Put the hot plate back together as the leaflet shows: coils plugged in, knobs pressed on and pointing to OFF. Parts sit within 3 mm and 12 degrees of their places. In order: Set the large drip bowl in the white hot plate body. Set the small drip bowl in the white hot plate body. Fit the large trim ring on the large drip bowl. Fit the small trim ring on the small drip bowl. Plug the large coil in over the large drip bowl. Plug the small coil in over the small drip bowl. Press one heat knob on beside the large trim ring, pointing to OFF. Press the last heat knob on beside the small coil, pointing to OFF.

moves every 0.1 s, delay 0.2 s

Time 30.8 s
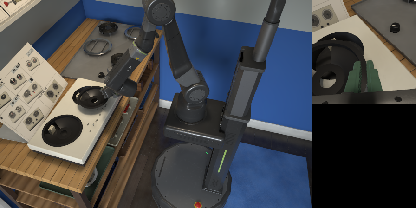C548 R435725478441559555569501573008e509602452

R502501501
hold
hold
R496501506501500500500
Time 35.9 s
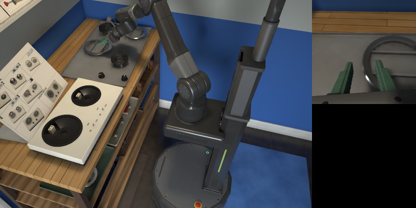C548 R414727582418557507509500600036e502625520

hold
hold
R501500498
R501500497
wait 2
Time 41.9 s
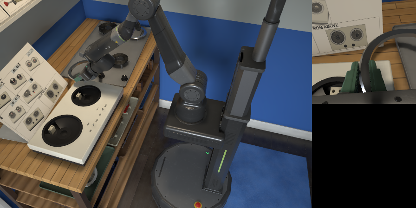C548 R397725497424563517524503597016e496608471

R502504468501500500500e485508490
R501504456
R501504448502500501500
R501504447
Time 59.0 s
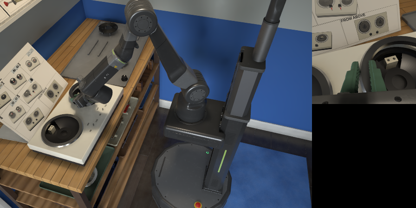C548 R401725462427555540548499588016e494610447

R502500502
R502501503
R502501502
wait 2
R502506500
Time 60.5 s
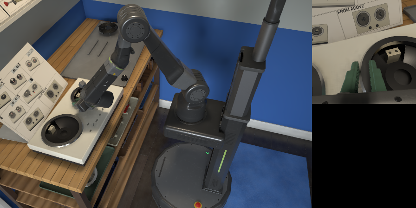C548 R401733463427555540548500588016e487614445

hold
hold
hold
hold
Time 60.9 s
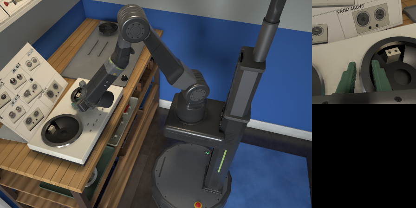C548 R401733463427555540548500588031e487614445

hold
R503491499
R504481500500500500536
R506474506
R507475515499501500500
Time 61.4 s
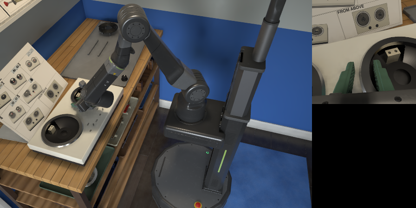C548 R401732462427555540548500588031e489613445

R508485532498501500500
R508496547498502499500
R508501553498502499500
R509502554497502499500
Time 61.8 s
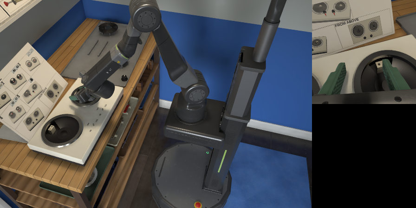C548 R403722470427555540548501587067e498607452

R509502554497503499500
R509502554498503500500
R509503554498503500500
R510504553498503500500
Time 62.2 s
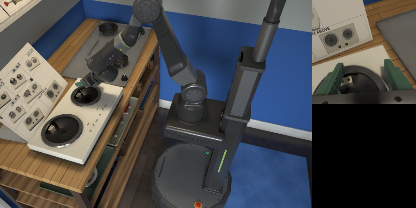C548 R406722494429559540551504586067e500606463

R510504553498502500500
R510505553498502500500
R511505554498502500500
R511505553498501500500
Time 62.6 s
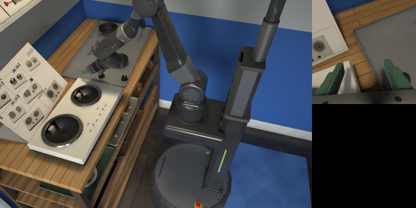C548 R409723518431560540554507584067e500607474

R511505552499501501500
R511505552499501501500
R510505552499500501500
R510504552500499501500
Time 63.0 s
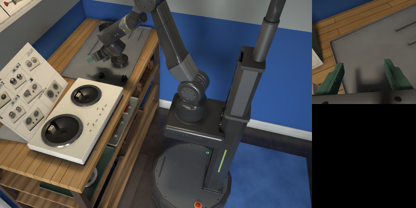C548 R412723542432561540556509582067e501609486

R510504552500499501500
R509503552500499502500
R508502551501498502500
R508501552501498501500
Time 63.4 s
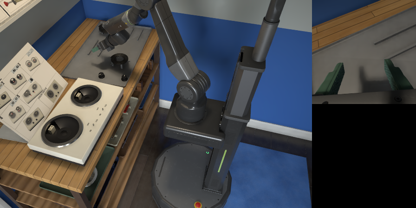C548 R414723563431561538555511583067e501614499

R508501552501497500500
R507501551502497501500
R507501551503497501500
R508500552503496500500
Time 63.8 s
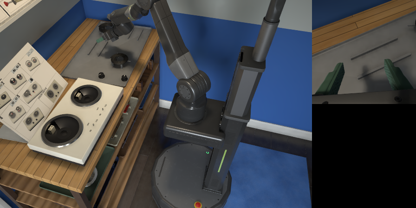C548 R416724590428560536551511585067e501621513

R508500552504496500500
R508500551505496501500
R507500549505495500500
R507500546505495500500
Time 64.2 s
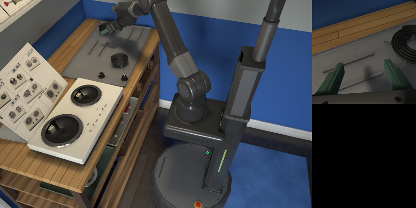C548 R419724614426558534546508588067e502631526

R505500535504497500500
R504500523503498500500
R503499510
hold
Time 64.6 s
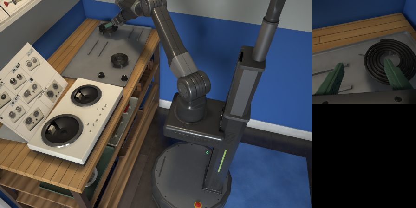C548 R421724634424556532540502592067e502644538

hold
hold
R495507500501501501500
R488514503
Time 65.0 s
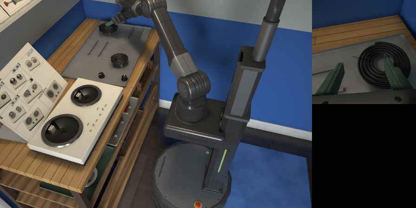C548 R421724637423556532539500592067e503646540

R482523506500502500500
R479526508
R481525506500502500500
R486520504
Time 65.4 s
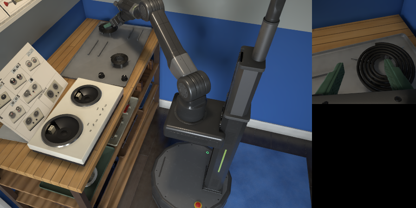C548 R416730640424555534541500591067e499652542

R491515502501501500500
R496513500
R498512499
R499510499
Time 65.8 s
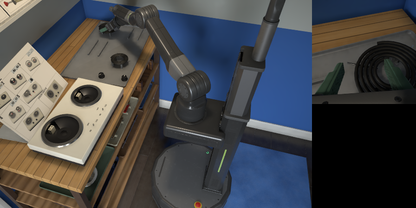C548 R409739643425555535543500590067e493663544

R500506499
hold
R502500497
hold
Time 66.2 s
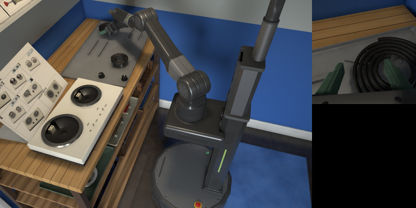C548 R407744643425555536543500590067e492667545

R502500498500500500460
R502499498500500500460
R502500497500500500460
hold
R501500497500500501460
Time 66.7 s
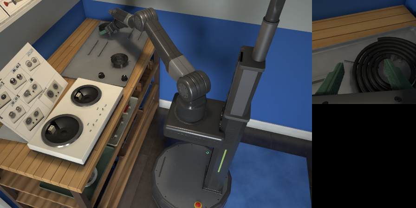C548 R408743643425555536543500590067e492667545

R502501498500500501490
R502501498499500500490
R502501498499500500490
hold
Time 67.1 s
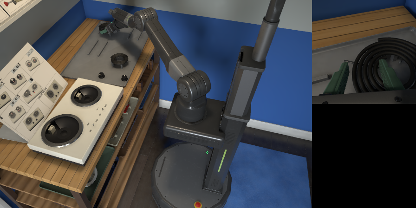C548 R407743643425555536543499590051e492667545

hold
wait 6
R502493498
R502484497
R502472497
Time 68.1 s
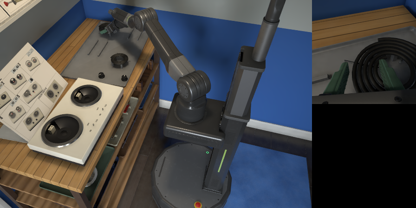C548 R407743643425555536543499590051e492667545

R501465495
R500461490
R500462484
R500464481
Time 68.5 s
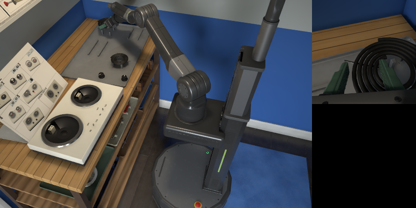C548 R407731642425555536543501590051e493661543

R500467480
R500476484
R500485489
R501493494
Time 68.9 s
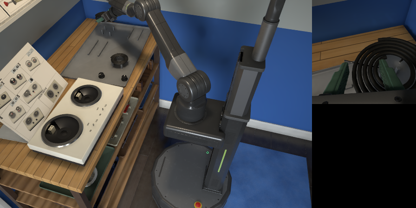C548 R407716635425555536543500590051e495647536

hold
hold
hold
hold
R502499498501500500500
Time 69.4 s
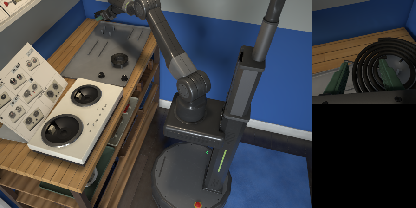C548 R407713633425555536543501590051e495644533

R502499496
R501499496
R501499497
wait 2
R501499488500500501500
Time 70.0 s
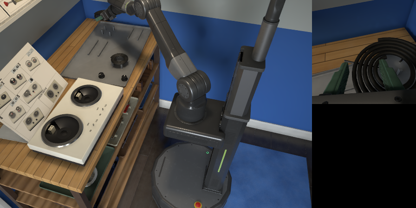C548 R406713633425555536543500590051e495643533

R500498476499501501500
R499497462498502501500
R498497452497502502500
R499497447497502502500
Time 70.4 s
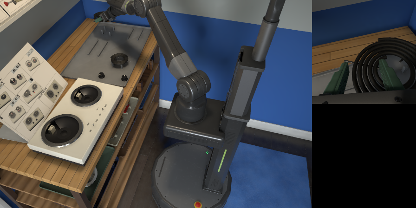C548 R406713626425555536544502590051e496639530

R499498446497502502500
R498499446498502502500
R498499446498502501500
R499499445499502501500
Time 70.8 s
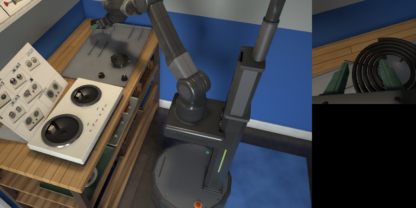C548 R405712603424554537548508587051e497627518

R499499445499501501500
R499500446499501501500
R500502446500501501500
R500503445500501500500
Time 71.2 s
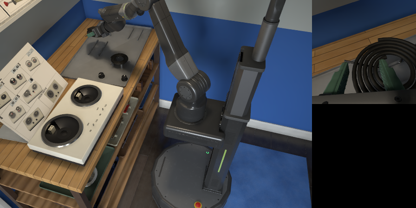C548 R404711579424554538550511586051e499617504

R501503446500501500500
R501504446
R501505447
R500506447501500500500
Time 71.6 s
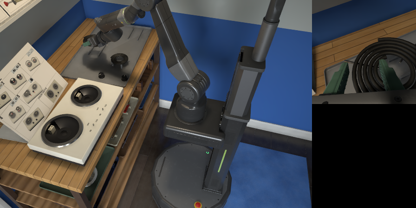C548 R402711556425554539553511584051e501611492

R500507447
R500506447501499500500
R500505447501499499500
R500505447502499499500
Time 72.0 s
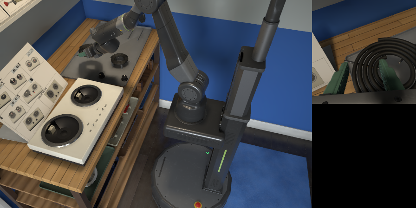C548 R401712535425553540553511584051e502607480

R499506447
R498505447501498499500
R498505447502498499500
R498505447502498499500
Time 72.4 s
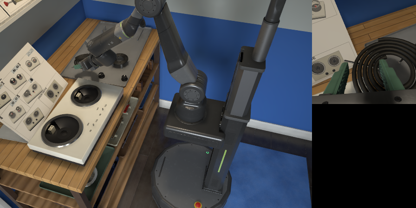C548 R400713509426554540552508585051e502605470

R498506446502498498500
R498506447502498498500
R498506447502498499500
R498506447502498499500
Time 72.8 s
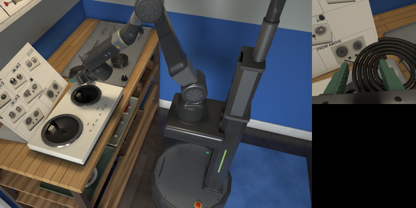C548 R398715485426554540550504587051e501605461

R498506447502498498500
R498505449
R498505453502499499500
R499505463
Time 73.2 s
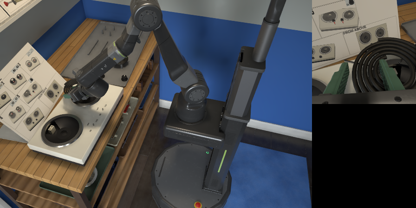C548 R397717461426555540548501588051e498607451

R500503475
R501501488
hold
hold
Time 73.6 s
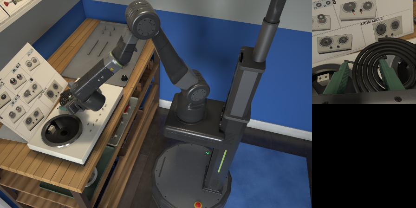C548 R396719447427555540548499588051e496609442

hold
hold
R502500501
R502500503
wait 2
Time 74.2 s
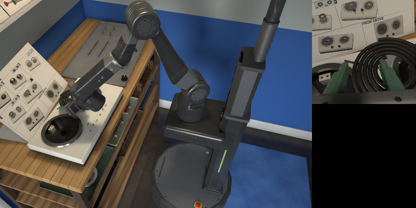C548 R396719446426555540547500588051e496610442

hold
R500500492
R497500481
R495501471
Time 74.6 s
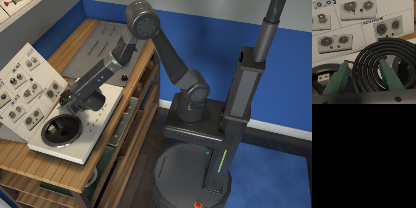C548 R396719447426555540547499588051e496610442

R493502465
R492502461
R491501460500499500500
R491501462
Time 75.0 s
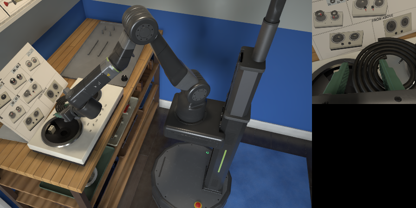C548 R393720435427555540548499588051e493612437

R492502465
R495504473
R497507482
R499508492
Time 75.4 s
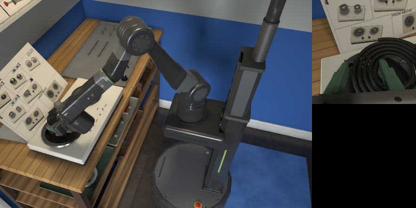C548 R389720418427555540547499588051e490617428

R501510497
R502510499
R502511500
R502511501
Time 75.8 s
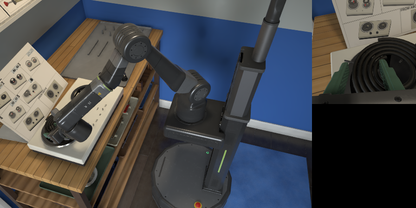C548 R387724413426555539547500588051e487620425

R502511501
R502510501
R502509501
R502505501
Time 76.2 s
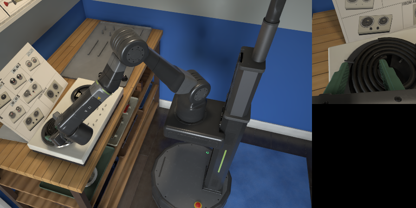C548 R387729413426555539547500588051e485623423

hold
hold
R502504500499500501500
R502506500498500502500
R502509500497500502500
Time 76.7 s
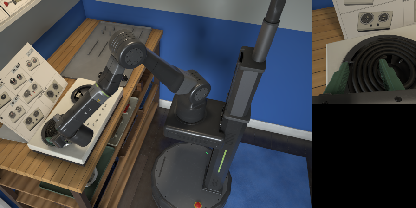C548 R388732413427555539547499588050e483624422

R502511500
hold
hold
R502507500498501500500
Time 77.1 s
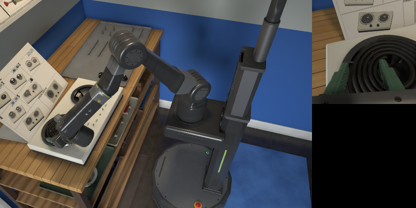C548 R387732413426554539547500588051e483625422

R502503500500501499500
R502500500
R502497500
hold
hold
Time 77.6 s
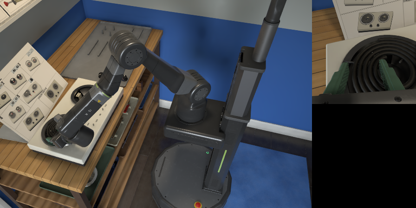C548 R387732413426554539547499588051e483625422

R502498500
R502500500500500501515
hold
hold
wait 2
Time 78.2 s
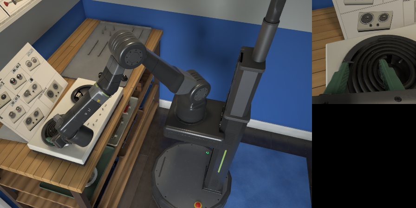C548 R387732413426555540547499588050e483624422

R502501501
hold
hold
hold
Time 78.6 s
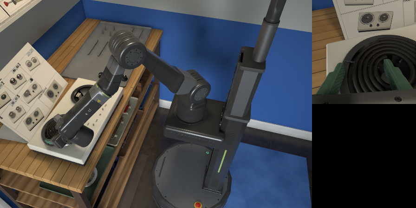C548 R388732413426555540547499588065e483624422

R503491500
R505480500500500500486
R508474505500499499500
R512476513500498498500
R517485528500497496500
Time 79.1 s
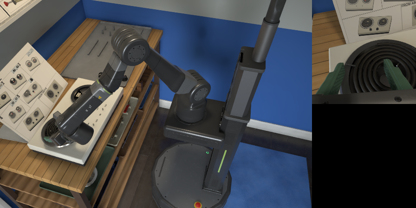C548 R389726413426555539546499589065e486622423

R521496541501495494500
R523502548501494494500
R525503548501494494500
R525502548500495495500
